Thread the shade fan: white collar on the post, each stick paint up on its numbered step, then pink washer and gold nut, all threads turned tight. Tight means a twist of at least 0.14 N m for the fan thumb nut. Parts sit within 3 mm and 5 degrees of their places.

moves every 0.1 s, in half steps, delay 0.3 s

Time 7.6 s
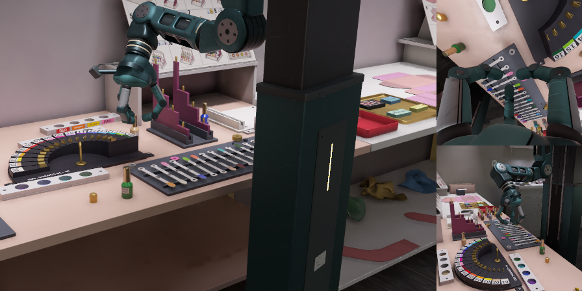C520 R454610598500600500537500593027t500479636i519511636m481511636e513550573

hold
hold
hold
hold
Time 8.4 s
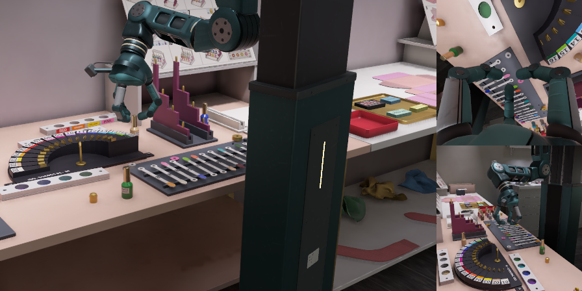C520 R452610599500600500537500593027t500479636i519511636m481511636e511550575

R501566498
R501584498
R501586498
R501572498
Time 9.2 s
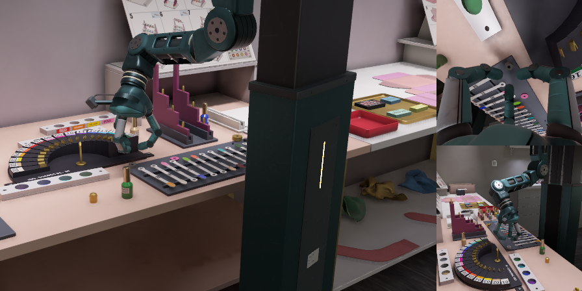C520 R453631599500600500537500593027t500479636i519511636m481511636e507550577

hold
hold
hold
hold
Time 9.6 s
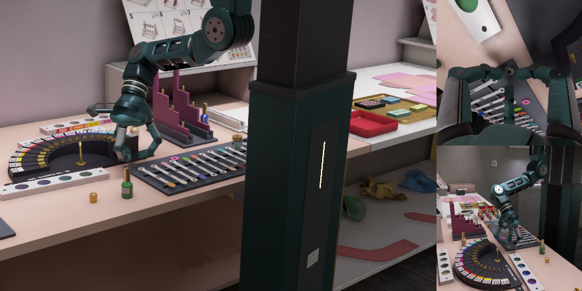C520 R453633599500600500537500593027t500479636i519511636m481511636e507550578

hold
R500510500
R503522499502500501500
R502524501
R500520500
R500514500
R500508500
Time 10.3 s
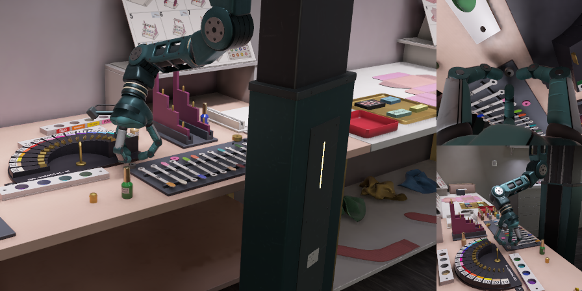C520 R453636598500600501537500593027t500479636i519511636m481511636e506550578

R500502500
hold
Rt500503500i498499500m502499500
R500502500t500505500i496498500m504498500
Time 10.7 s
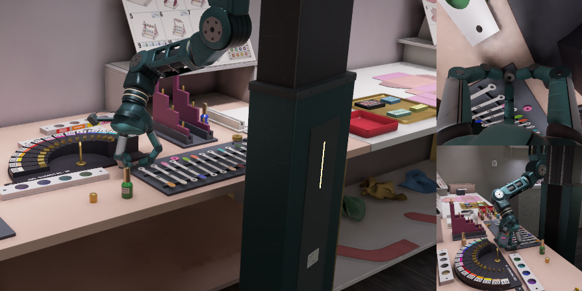C520 R453639599500600501537499593027t500479636i519511636m481511636e506550579

hold
Rt500504500i496498500m504498500
Rt500504500i496498500m504498500
Rt500499500i499499500m501499500
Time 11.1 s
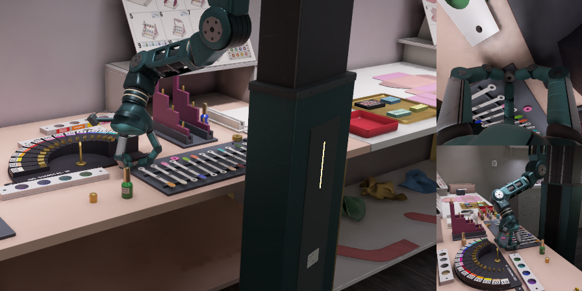C520 R453639598500600501537500593021t500482636i517510636m483510636e506550579

Rt500502499i496498498m504498498
Rt500502498i496497497m504498497
Rt500503498m504498497
Rm504498498
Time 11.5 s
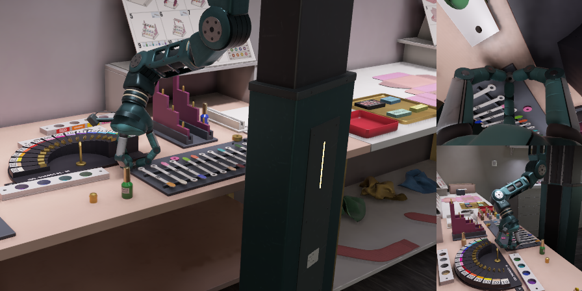C520 R453639599500600501537500593014t500485636i513508636m487508636e505550579

hold
hold
R500496500i496498498
R500488500
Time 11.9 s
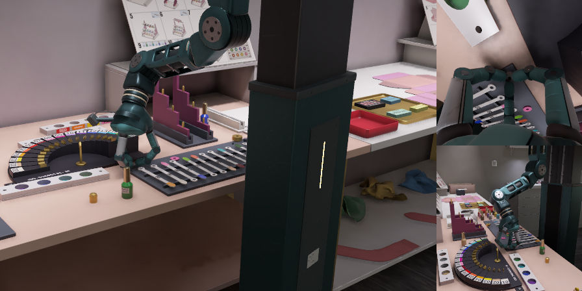C520 R453639599500600501537500593013t500486636i513507636m487507636e505550579

R496474501
R483462501
R455452502
R425446505
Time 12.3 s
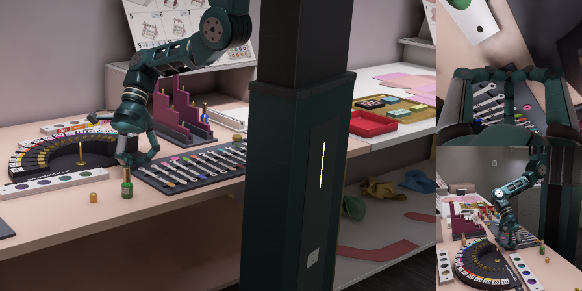C520 R453637599500600501537500593013t500486636i513507636m487507636e506550578

R405444507498500499500
R401450508
R408458506
R423466505
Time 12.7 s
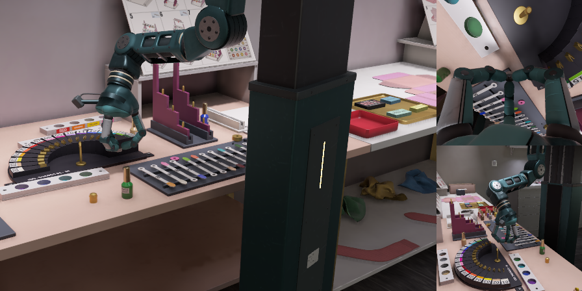C520 R439625599500600501537500593013t500486636i513507636m487507636e500550582

R446476504
R470486503
hold
hold
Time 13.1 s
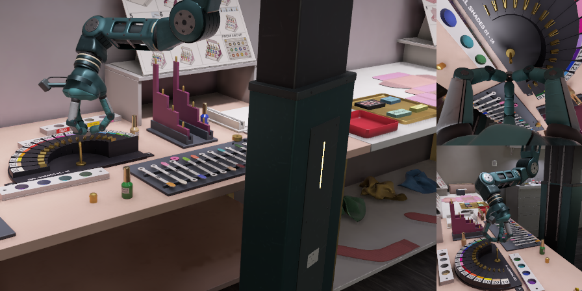C520 R423618601500600500537500593013t500486636i513507636m487507636e487547588

R500500500
hold
hold
hold
hold
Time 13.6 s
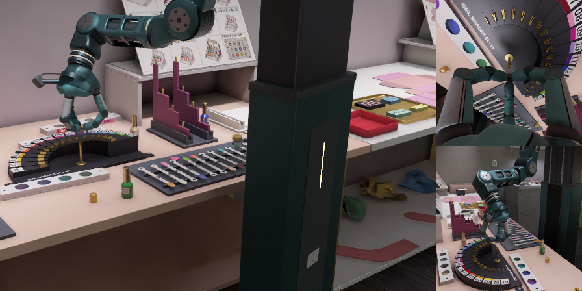C520 R421617601500600500537500593013t500486636i513507636m487507636e486547588

R500510500
R500520500502500501500
R501524498504500501500
R499522497504500501500
R499520497
R500516500
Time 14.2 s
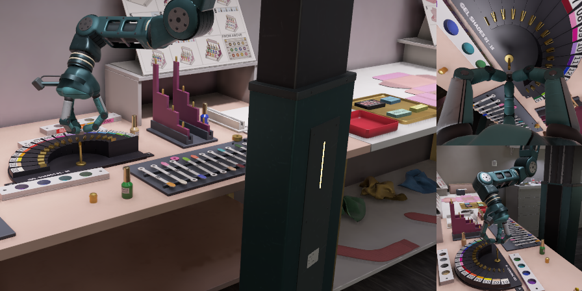C520 R421620601500600500538500593013t500486636i513507636m487507636e486547588

R499514502
R499516502
R500524500
R501532498
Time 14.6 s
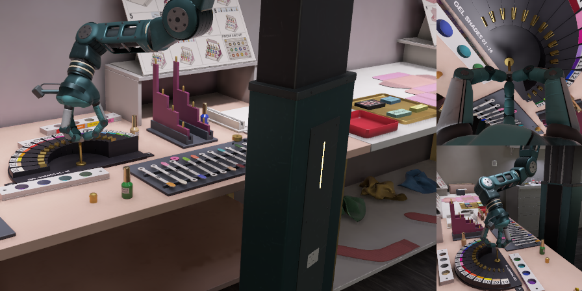C520 R421624600500600502538498593013t500486636i513507636m487507636e485547588

R501536498
R500536500
R499536502
R500532500
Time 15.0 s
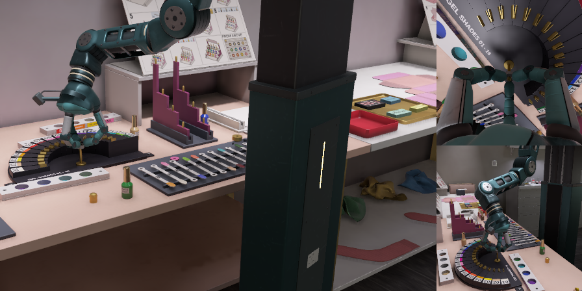C520 R421629601500600502538498593013t500486636i513507636m487507636e483546589

R500522500t500502500i496498497m504498497
R500512500t500501500i497498498m503498498
Ri499499499m501499499
Rt500499499i501500500m499500500
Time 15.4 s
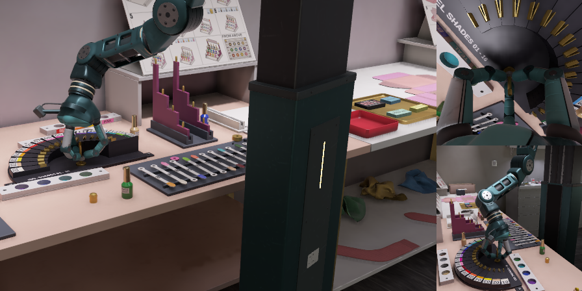C520 R421636601500600502538498593013t500486636i513507636m487507636e479544591

Rt500498499i501501500m499501500
Rt500497500i502501500m498501500
Rt500495500i504503500m495503500
Rt500496500
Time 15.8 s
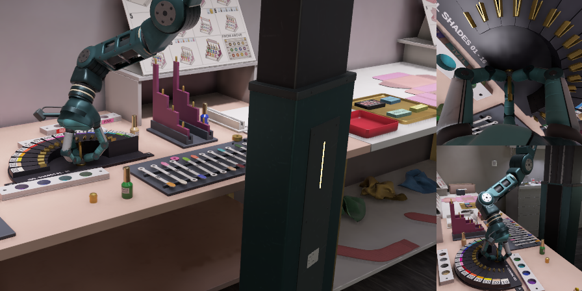C520 R421638601499600502538498593013t500485636i513507636m487507636e478544592

Rt500497501
hold
hold
R500484500
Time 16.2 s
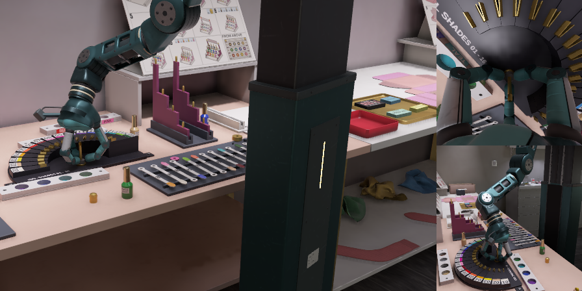C520 R421638601499600502538498593023t500480636i517510636m483510636e478544592

R500464500
R502446501
R506436500t500502500i499499501m502499501
R525440500t500503499i498499499m502499499
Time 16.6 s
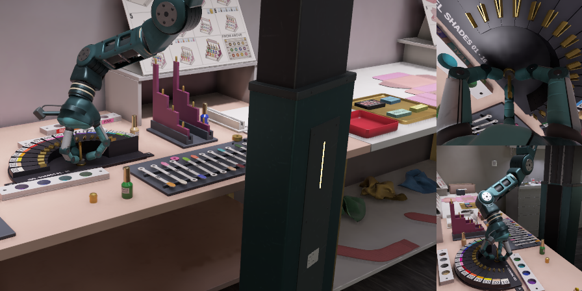C520 R421635601499600502538498593024t500479637i517510636m482510636e479544591

R549452499t500502500i499499500m501499500
R575480497
R592504494498498499500
R600522490
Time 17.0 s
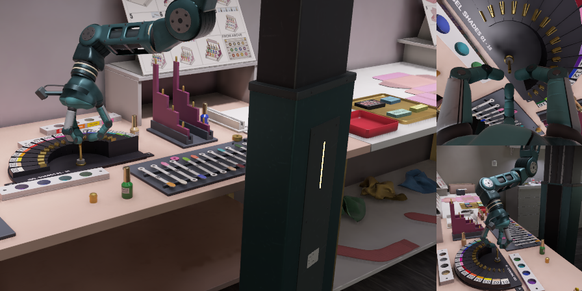C520 R426622601499600502538498593021t500482636i516509636m483510636e490548586

R598530489
R597536487
R592536488499500497500
R583532489
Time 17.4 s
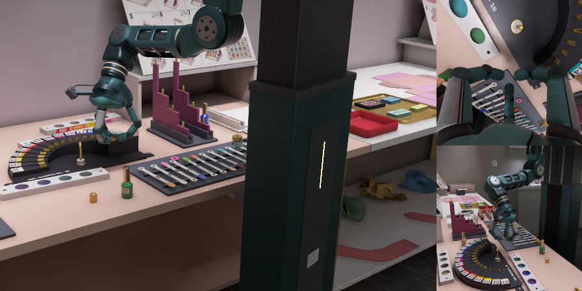C520 R443624599499600501537500593021t500482637i516509636m483510636e502550581

R568526490501498498500
R546518494
R526510498
hold
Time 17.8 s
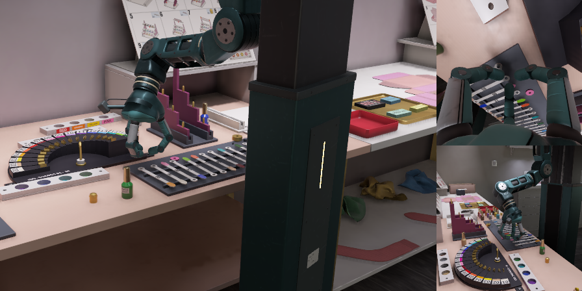C520 R462631597500600500537500593021t500482637i516509636m483510636e513549572

hold
R500500500
hold
hold
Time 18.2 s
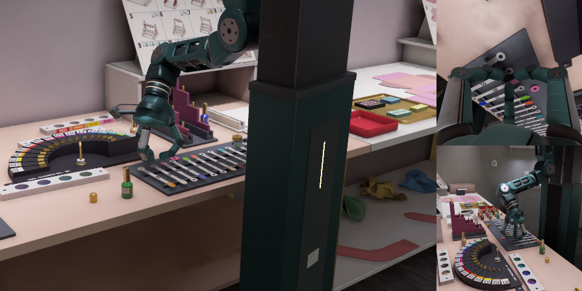C520 R466633596500600501536499593021t500482637i516509636m483510636e515549569

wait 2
R500512500498500499500
R500522500
R500522500
R500516500
R499512502
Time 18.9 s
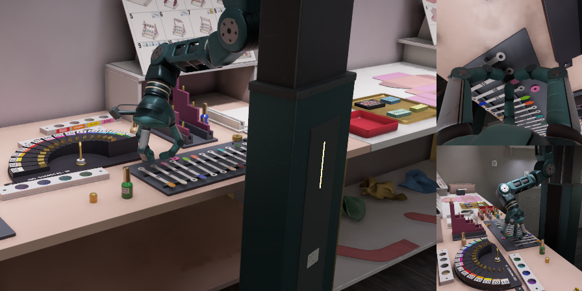C520 R467635596500600500536500593021t500482637i516509636m483510636e514549570

R500508500
hold
hold
Rt500502500i498499500m502499500
